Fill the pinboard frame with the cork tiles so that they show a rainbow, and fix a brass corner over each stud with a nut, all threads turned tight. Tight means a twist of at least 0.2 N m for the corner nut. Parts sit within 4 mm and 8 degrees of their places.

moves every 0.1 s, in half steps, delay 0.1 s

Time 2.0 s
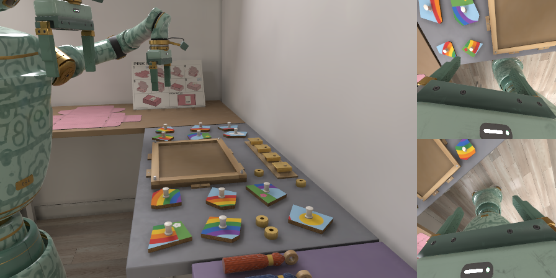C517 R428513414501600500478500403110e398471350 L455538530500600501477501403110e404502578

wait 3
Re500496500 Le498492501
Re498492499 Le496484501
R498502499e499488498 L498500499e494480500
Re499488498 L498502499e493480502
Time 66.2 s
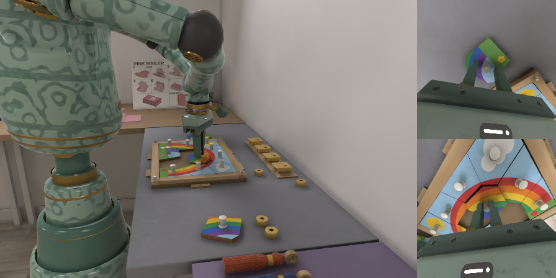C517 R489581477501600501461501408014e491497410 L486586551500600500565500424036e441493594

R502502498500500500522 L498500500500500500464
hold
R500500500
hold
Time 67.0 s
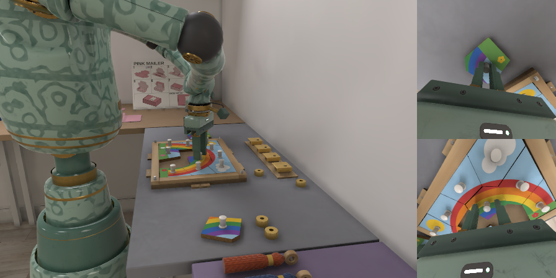C517 R489580477501600501461501408036e492497410 L486585551500600500565500424014e441493594

R501466482500494500500 L498454490500510500500
R505470454500484500500 L494446475500528500500
R509480427500474500500 L490448458500548500500
R516490397500464502500 L487462439500568500500e528484486
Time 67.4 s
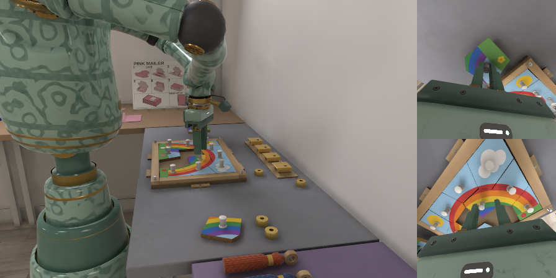C517 R491575468501600501471502404036e492492401 L485575546500600500549500413014e441488595

R519496377500456502500 L485476429500580500500
R518500367500454502500 L484490423500588500500
R518500367498454502500 L484496423500588500500
R518500367498452502500 L484500423500588500500
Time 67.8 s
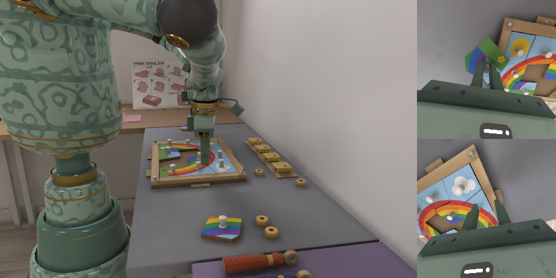C517 R495574442500600501503501400036e485489376 L482572531500600500490500400014e449488589

R518500367498452500500e442474402 L484500423500588500500
R518500367500452500500 L484500423500588500500
R520498368500452500500 L484498423498588500500
R518500369498454502500 L484498423498588500500
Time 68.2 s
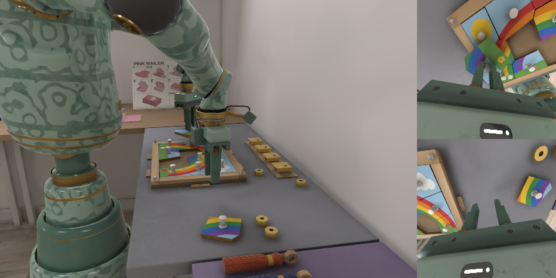C517 R499574414500600501537501407036e472484356 L479572515500600500433500426014e458491579

R517500377498456502500 L484498423498588500500
R516504397498462500500 L483500425500588500500
R512510423500470500500 L485500425498586500500
R505514454500482500500 L483500425498588500500
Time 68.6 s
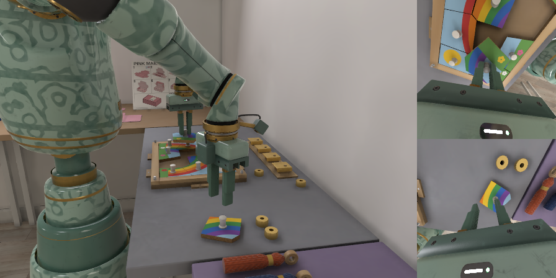C517 R502575393500600501560501420036e461482347 L476572499499600500402499480014e465494566

R503514480 L484498423498588498500
R501510494498498500500 L484498423498588498500
L485500425498588500500
L487502429498582500500
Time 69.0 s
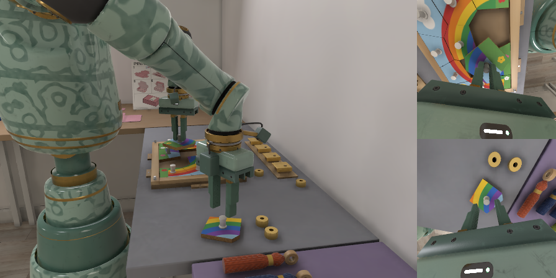C517 R503578390500600500563500422036e460483347 L473572483499600500410500543014e471496552

R500500502 L488506435498572498500
L489516454498554498500
L492526470500536500500
L496524487500516500500
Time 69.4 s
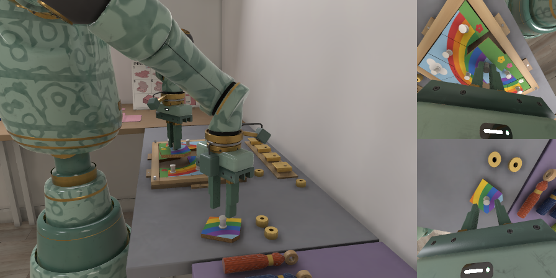C517 R503578390500600500563500422036e460483347 L471575472500600500434500575014e471500542

L499516496
L500508500
L500502500500500500500
hold
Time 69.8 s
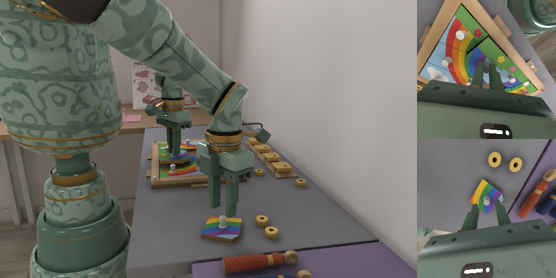C517 R503578390500600500563500422036e460483347 L471578472500600500436500577014e471501541

hold
L498500500500502500500
R500502500 L498502500502502498500
R500510500 L496506497502504498500
R500516500 L496508497
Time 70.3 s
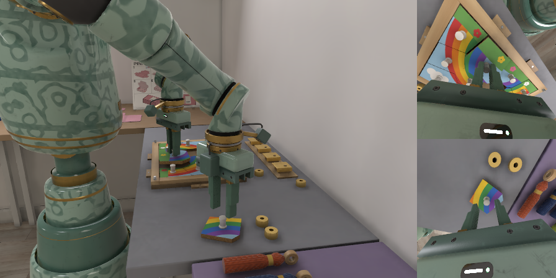C517 R503579390500600500563500422036e461483347 L470578471501600501437499578014e471502540

R500518500 L498512498500502498500
R500520502 L500512500
R498520500 L500512500
R498516500 L500512502
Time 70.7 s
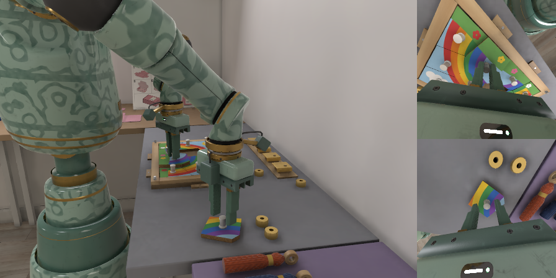C517 R503583390500600500563500422036e462485349 L470581471501600501438500578014e470503539

R498510500 L500512500
R500506500 L500510500
R500502500 L498506500
R500500500500500500464 L498504502500500500522
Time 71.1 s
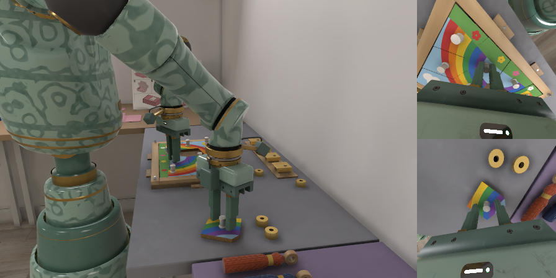C517 R503585390500600500563500422036e462486349 L470583471501600501438500578014e470505539

hold
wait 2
L500498500
R500494500 L500494500
R500486502 L500486500500498500500
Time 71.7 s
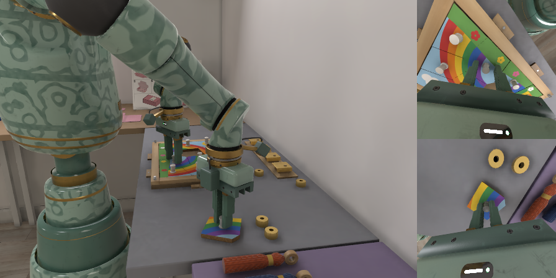C517 R503585390500600500563500422014e462486349 L470583471501600501438500578036e470505539

R497470508500502500500 L501472506500496500500
R495456517500506500500e497478493 L505458517500490500500
R491448543500512500500e508478501 L518452541500474500500
R485448573500520500500 L528456567500456502500
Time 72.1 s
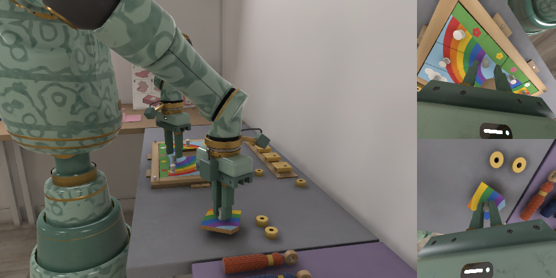C517 R503578392500600500560500420014e462482348 L471577473501600501434500575036e471499544

R478462604500530500500 L540470595500438502500
R475476622500536500500 L547486613500426502500
R474490630498538500500 L552496621500420500500
R474496632500540500500 L552500623500420500500
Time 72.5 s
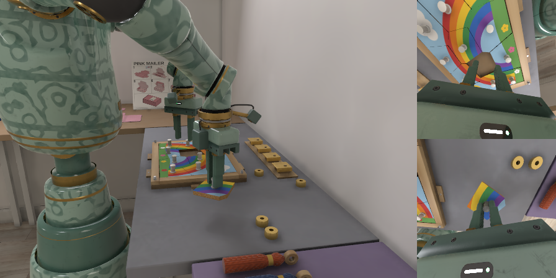C517 R498571414500600500542500409014e473483358 L480571494500600501407500537036e467493564

R472500631500540500500e572514594 L552500623500420500500
R472498631500540500500 L554498624500418500500
R472498631500540498500 L554500624500420500500
R472500631502540498500 L550500619500422500500
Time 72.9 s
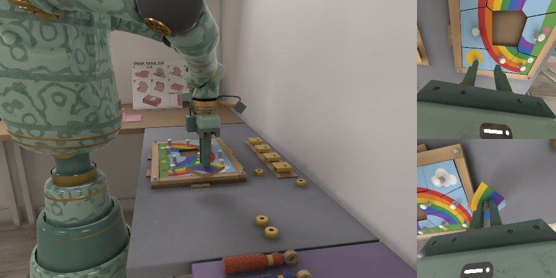C517 R493571438500600499518499402014e484485373 L490571516500600500401500486036e460490577

R472500631502540498500 L545500604500432500500
R474498632500540500500 L536498584500444500500
R474498632500540500500 L524500556502462500500
R474500628502538498500 L512500530502480500500
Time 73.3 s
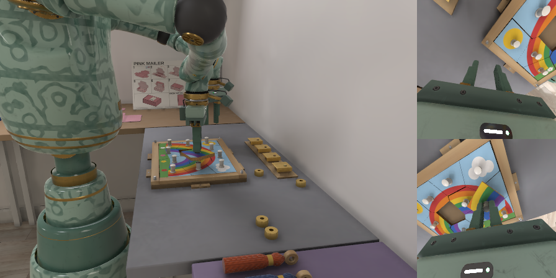C517 R487571469500600499486499401014e494489406 L499571540500600499422499437036e452488587

R477506612502534498500 L504500511
R480512592502528498500
R487522561502518498500 L498498498500500500500
R493526531502510500500
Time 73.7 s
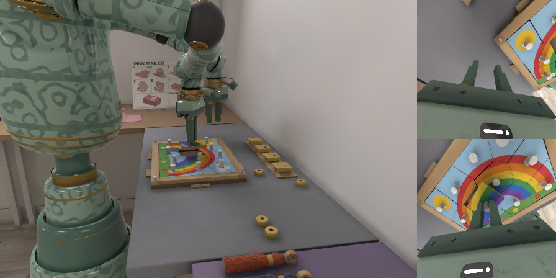C517 R482573491500600500464500407014e492493425 L500572542500600500425500434036e452488587

R498520510
R500510500
hold
hold
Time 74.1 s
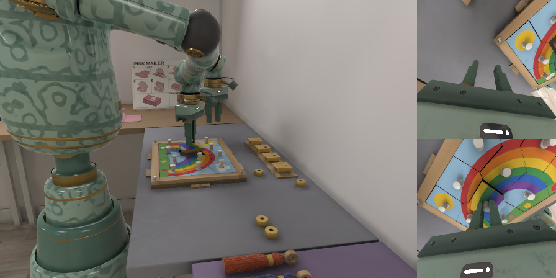C517 R481576493500600500462500408014e491495427 L500572542499600500425500433036e452488587

R500500500 L500500500
hold
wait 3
R498502500502500500500
R498506500
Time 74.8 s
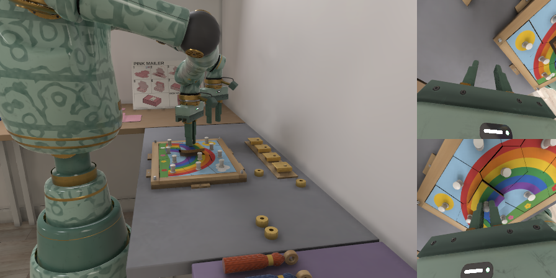C517 R481577494499600501462500408014e491495426 L501572542499600500425500433036e452488587

R498508500502500500500
R498510500502500500500
R498510500
R500510500
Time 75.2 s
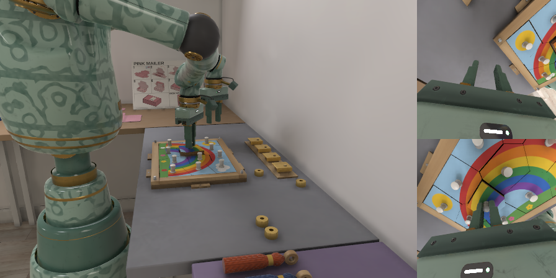C517 R481579494499600502462501408014e490497426 L501572542499600500425500433036e452488587

R500510500
R500512500
R500510500
R500506500
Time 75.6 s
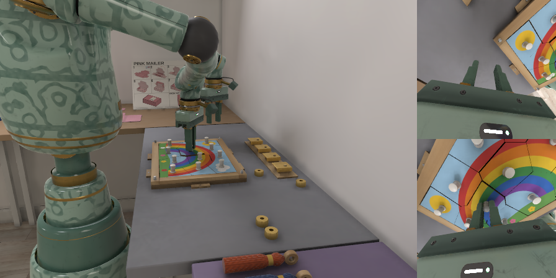C517 R481581494499600502462501408014e490498426 L501572542499600500425500433036e452488587

R500502500500500500522
hold
hold
hold
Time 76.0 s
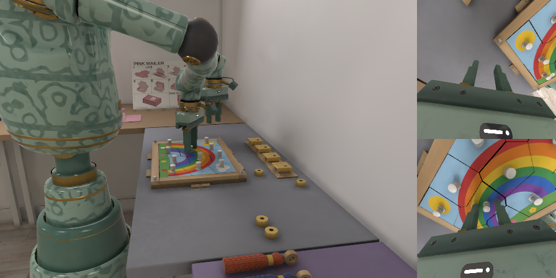C517 R481582494499600502462501408036e490499426 L501572542499600500425500433036e452488587

hold
R500494500
R500488498
R505478497
R514470490500496500500
R538474478500488500500
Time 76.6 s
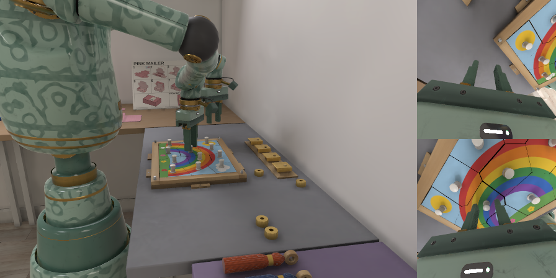C517 R482579493499600502462501407036e491496425 L500572542499600500425500433036e452488587

R564484463500482500522
R589494447498476500500
R604498439498470500500
R613500434500468500500
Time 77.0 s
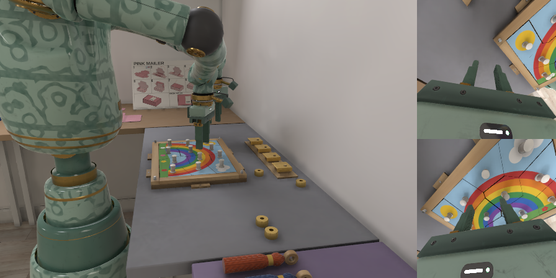C517 R497576485499600501476501403058e493494416 L501572542499600500425500433036e452488587

R616500433500466500500
R616500431498466498500
R613500434498468498500
R600500443500470498500
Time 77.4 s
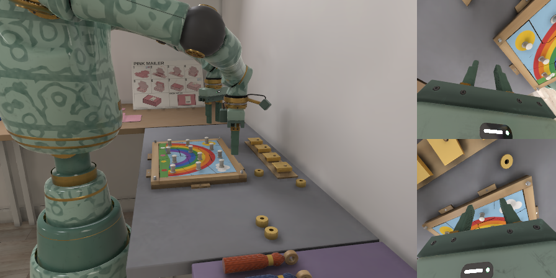C517 R521576471499600500499500400058e492495409 L501572542499600500425500433036e452488587

R585502450500474498500
R558506466498482498500
R531510483498490498500
R511508496
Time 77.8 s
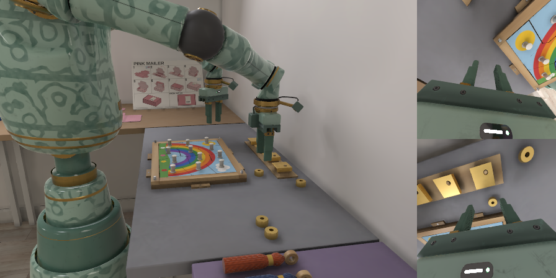C517 R537577462500600500515500401058e492497411 L501572542499600500425500433036e452488587

R502504500
hold
R500500500500500500500
hold
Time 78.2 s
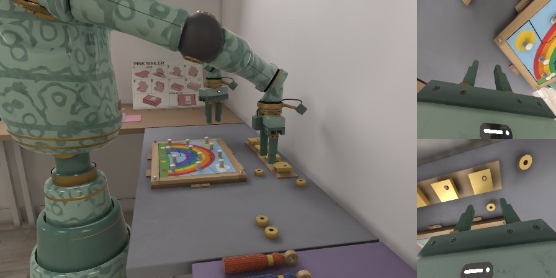C517 R537578461500600500516500401058e492497411 L501572542499600500425500433036e452488587

hold
hold
B504501500
B509502500
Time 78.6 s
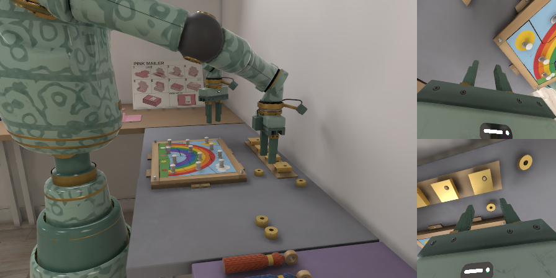C517 R538578461500600500516500401058e492497412 L501571542500600500425500433036e452488587

B514504500
B517505500
B519506500
B518505500
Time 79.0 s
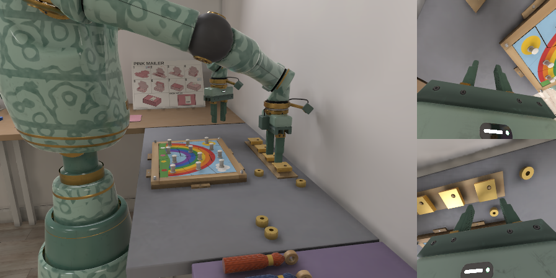C517 R544578464500600500516500401058e498497414 L507572545499600500425500433036e458488590

B514504500
B509502500
R496498499
hold
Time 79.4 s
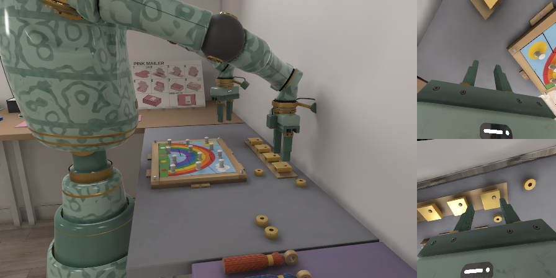C517 R548578466500600500516500401058e502497416 L511572547499600500425499433036e462488592

hold
hold
hold
R499500496
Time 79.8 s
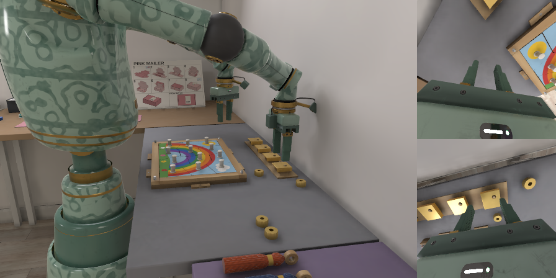C517 R548578466500600500516500401058e502497416 L511572547499600500425500433036e462488592

R499500492
R500504486500502500500
R498510484
R498514488
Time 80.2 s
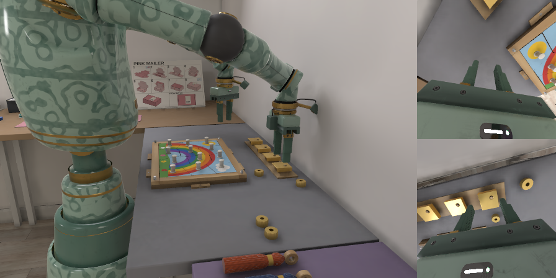C517 R548579464500600500515500401058e502498414 L511572547499600500425500433036e462488592

R499516494
R498516500
R498516500
R500512500
